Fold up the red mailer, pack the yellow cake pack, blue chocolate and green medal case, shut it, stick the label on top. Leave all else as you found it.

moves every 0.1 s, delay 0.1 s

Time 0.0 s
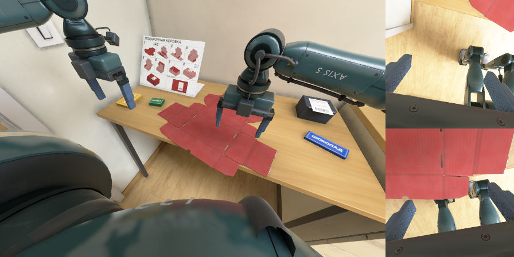C545 R539576321501600499591499460110e599531278 L448557333500600500591500459110e388515290 E524545

hold
R500498500 L500498500
R500493500e500493500 L500493500e500493500
R500486500e500486500 L500487500e500486500
R500480500e500480500 L500481500e500481500
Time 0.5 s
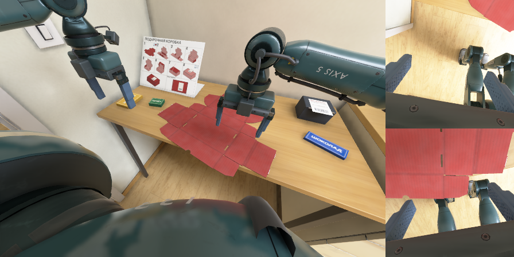C545 R539576321501600499591499460110e599532278 L448556333500600500591500459110e388516289 E524545

R500476500e500478500 L500476500e501478499
R500476500e499478500 L500475500e501477499
R500479500e500480500 L500479500e500479500
R500481500e500480500 L500481500e500480500
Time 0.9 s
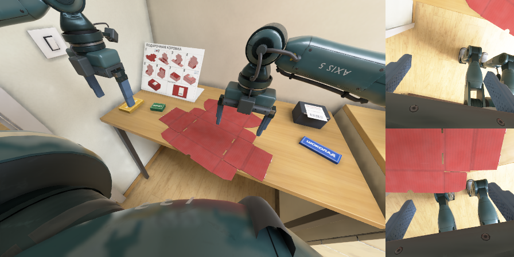C545 R539574322501600500591499460110e599531278 L448554333500600501591500459110e388515289 E524545

R500480500e500480500 L500480500e500480500
R500481500e500481500 L500480500e500481500
R500482500e500482500 L500482500e500482500
R500484500e500483500 L500484500e500483500
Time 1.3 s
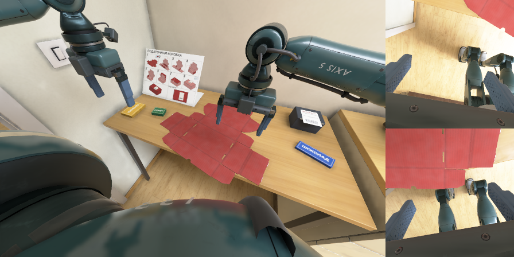C545 R539574322501600500591499460110e599531278 L448554333500600501591500459110e388515289 E524545

R500482500e500482500 L500482500e500482500
R500481500e500481500 L500481500e500481500
R500481500e500481500 L500481500e500481500
R500482500e500482500 L500482500e500482500
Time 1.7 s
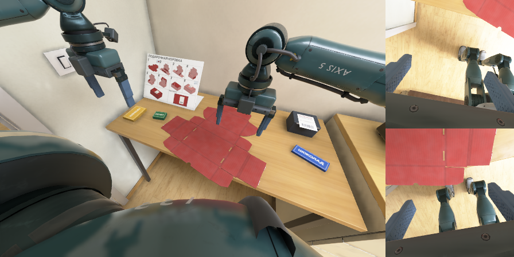C545 R539574322501600499591499460110e599531278 L448554333500600500591500459110e388515289 E524545

R500483500e500483500 L500483500e500483500
R500483500e500483500 L500483500e500483500
R500485500e500484500 L500485500e499484501
R500490500e501487500 L500490500e498487502
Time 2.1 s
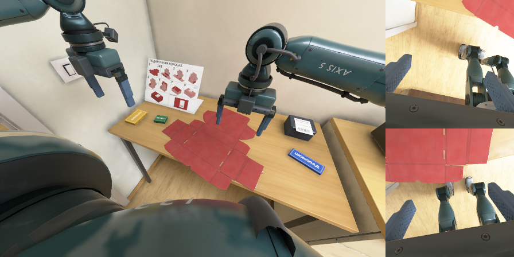C545 R539574322501600499591499460110e599531278 L448555333500600500591500459110e388515289 E524545

hold
hold
R500500500
hold
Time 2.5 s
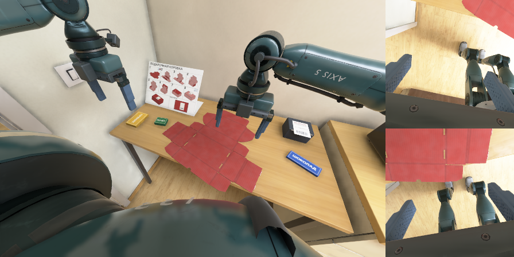C545 R539577321501600499591499460110e599531278 L448557333500600500591500459110e388516290 E524545

hold
B500501500
B502506502
B506514505
B509523507
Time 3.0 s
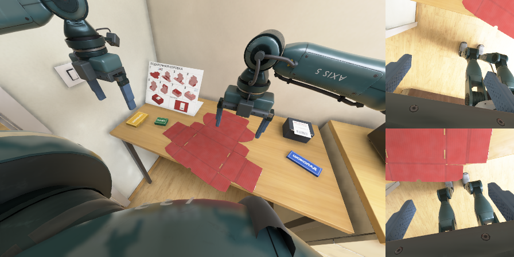C545 R538577322500600500591499460110e599531279 L448557333500600501591500459110e387516290 E524545

B510528509
B510528509
B510525508
B507519506
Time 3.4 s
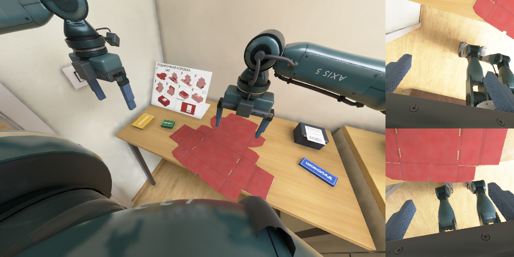C545 R539577321501600499591499460110e599531278 L448557333500600500591500459110e388515289 E524545

B504510503
hold
hold
hold
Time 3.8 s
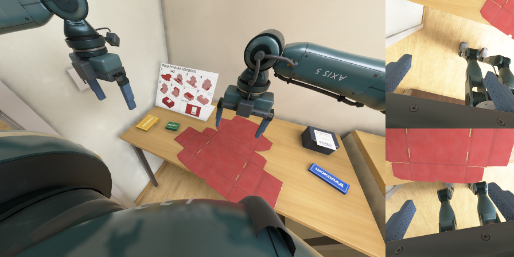C545 R539577321501600499591499460110e599531278 L448557333500600500591500459110e388516290 E524545

hold
hold
hold
hold
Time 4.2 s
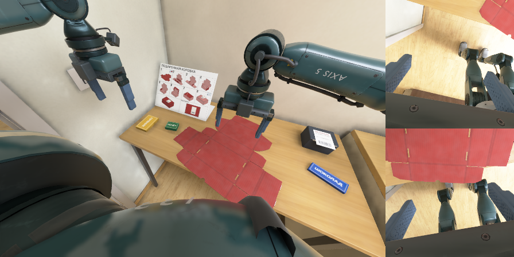C545 R539576321501600499591499460110e599531278 L448557333500600500591500459110e388516290 E524545

E490503
E465510
E436519
E415524
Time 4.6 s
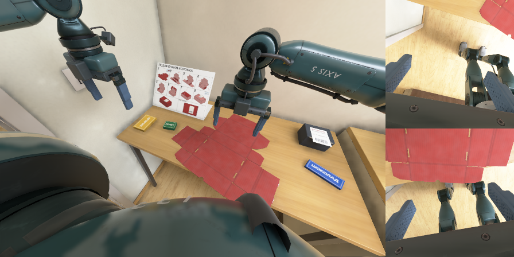C546 R535576323501600499593499463110e597531282 L444557330500600500593500463110e385515285 E522546

E417524
E440517
hold
hold
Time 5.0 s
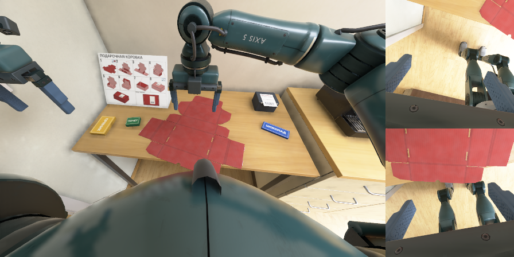C551 R503575329501600500600499496110e575529311 L415555306500600500600500495110e374514244 E503551

hold
hold
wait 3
R499501499
R497503497498501502500
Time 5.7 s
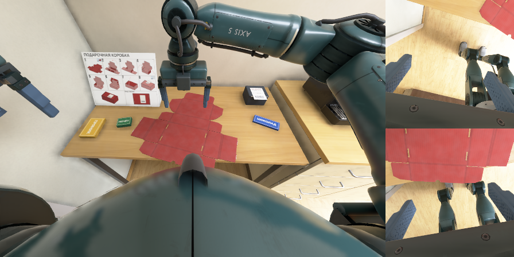C552 R499574329501600500600499500110e572529314 L412555302500600500600500500110e374513238 E500552

R493506494496503504500
R489508490494505507500
R484511485492506510500
R480512481490508511500
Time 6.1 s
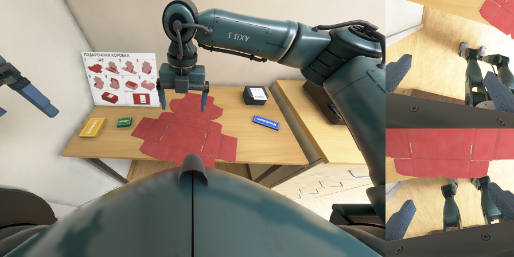C552 R496577326495600495600505496110e572532314 L412555302500600500600500500110e374513238 E500552

R476512477487510513500
R473511472483512515500
R472508470480515516500
R470503468477517517500
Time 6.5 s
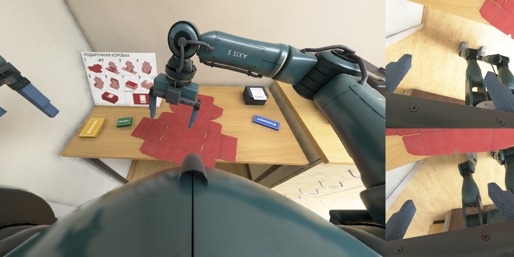C552 R486582316474594478595521479110e573542314 L412555302500600500600500500110e374513238 E500552

R469498467473519517500
R469493467469521516500
R471486470464522516500
R474480474460523515500e507548483
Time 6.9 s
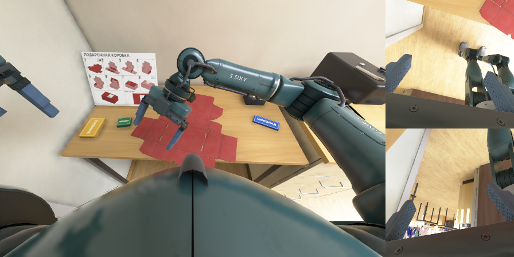C552 R473581302445571457578527444110e576557312 L412555302500600500600500500110e374513238 E500552

R478475481457523514500e506549479
R482471489453523513500e507547475
R488469498450522512500e508545472
R495470507447520512500e508544468
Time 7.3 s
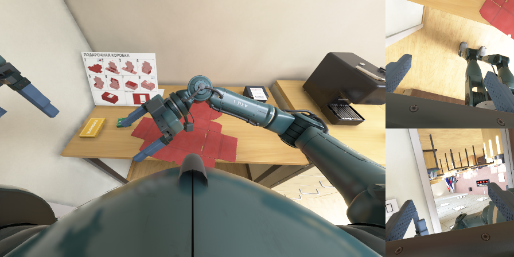C552 R463571294417526450550493414110e579577304 L412555302500600500600500500110e374513238 E500552

R502474517445519511500e508542464
R509480526443518511500e508539459
R516487532442516512500e508537456
R522497536441515513500e508533454
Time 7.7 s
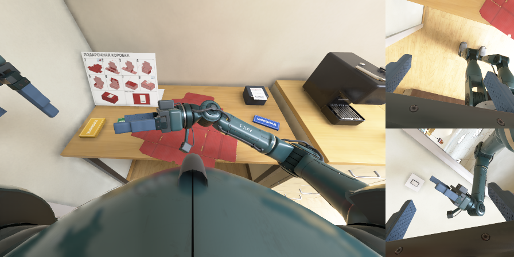C552 R463559300405479476532433433110e582595289 L412555302500600500600500500110e374513238 E500552

R527507538442514514500e507529453
R531517538443513515500e506524451
R535527536445512515500e506520450
R537536531447512516500
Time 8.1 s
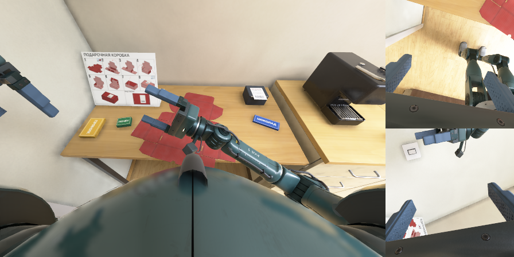C552 R474561316412460524541409498110e586607269 L412555302500600500600500500110e374513238 E500552

R538542525450513517500
R538546518453513516500
R538549511456513516500
R536549504460513516500e505502459
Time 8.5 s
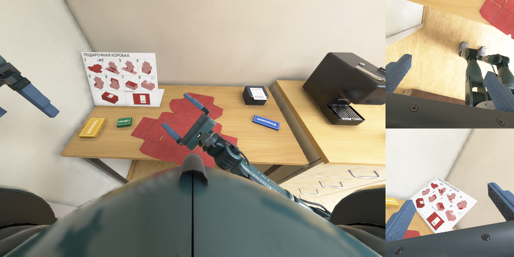C552 R491578327428475565564441549110e589612249 L412555302500600500600500500110e374513238 E500552

R534549498463513515500
R532545494467513513500
R529542490470512511500e505496471
R525537488475511509500e506495476
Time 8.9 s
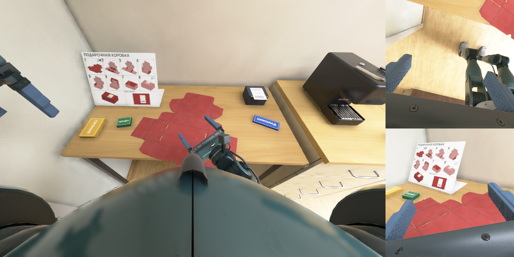C552 R505599327445503583582487555110e591612232 L412555302500600500600500500110e374513238 E500552

R521531488479510508500e504495479
R518527488482509507500e502495482
R514521489486507505500e502496486
R510515491490505503500e501497490
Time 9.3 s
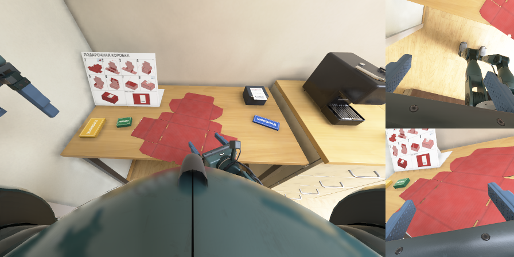C552 R515613322455526586589515542110e593610223 L412555302500600500600500500110e374513238 E500552

R507509494494504502500e501498494
R503504498497502501500e500499497
Re499500499
hold
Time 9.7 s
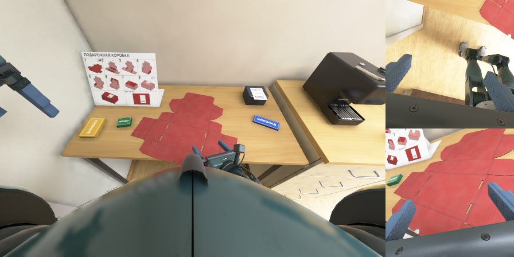C552 R518617319459533585591522535110e593609220 L412555302500600500600500500110e374513238 E500552

hold
R500500500500500500460 L501501500501500500460
R501500500497502499460 L504507503504501499460
R502501500494504499460 L507512506508502497460
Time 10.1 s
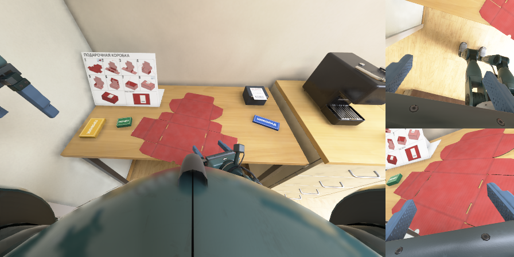C552 R518618319459534585591522535103e593609220 L412555302500600502600500500102e374514238 E500552

R502501501492505498460 L509515508510502496460
R503501501492505498460 L510516508510502497460
R503501501492505498460 L511515508510502497460e495529500
R504501500490507498460 L515519511512504497460e498515494
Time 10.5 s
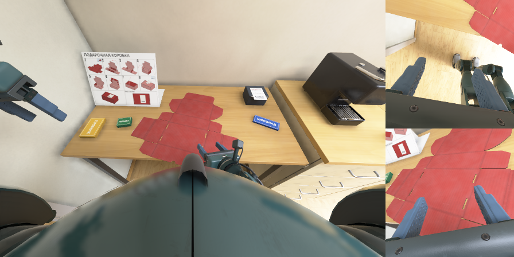C552 R519618319466544583594523526067e590611222 L416562305505599515600496496066e371526239 E500552

R505502500484511497460 L522531516515505496460
R506502501479514495460 L529540520516506495460
R506502501477514495460e461513534 L533543521511507495460
R507503501477514495464e463508539 L535543521505507497465
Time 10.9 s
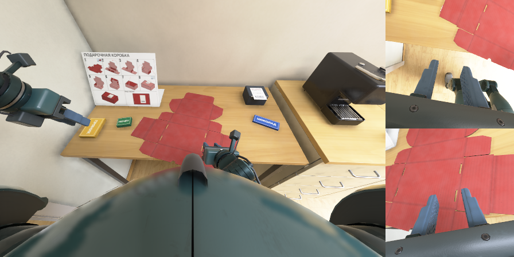C552 R521618320482565574597522504031e578615228 L425575313512593535599492488030e370529236 E500552

R509505501476515495500e466504542 L535542522502506498500e508578547
R508504500480513495500e471501536 L534540523501506499500
R505501499489507497500 L532540525502506499500
L528542527503506498500
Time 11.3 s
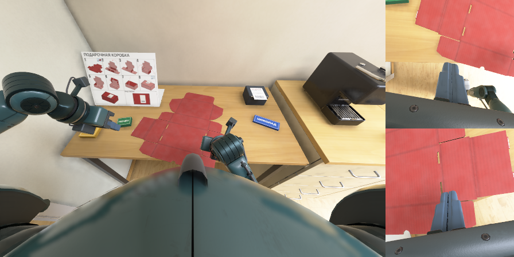C552 R524620320499585553597513481000e565617243 L440593322518592535597490477000e373558254 E500552

L523544529507507497500
L519545531509506496500
L516545532507504497500
L512538527504502498500
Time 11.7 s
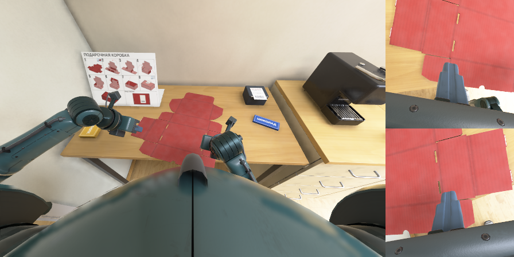C552 R525620320500585552597512480000e563617245 L449612336525587542594488468000e381575261 E500552

L506521515
L501506504501500500500
hold
hold
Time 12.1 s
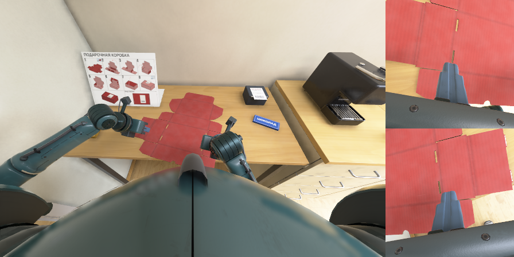C552 R525620320500585552597512480000e563617245 L452620341527586544593488466000e386581263 E500552

hold
R495512519492501500540 L507503489501499500500
R489523537485502499540 L515508477502499501500
R487528545482502499540 L518511471502499502500
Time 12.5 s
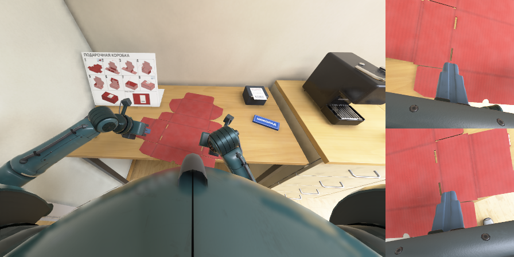C552 R523623325501589546597511478000e561617248 L454621338526586545594489467000e386582262 E500552

R488529543481502499540 L518510471503498502500
R493533540482502500540 L518509471503498502500
R497536534483502500540 L518510471502498501500
R499531521489502500540 L519510471502499501500
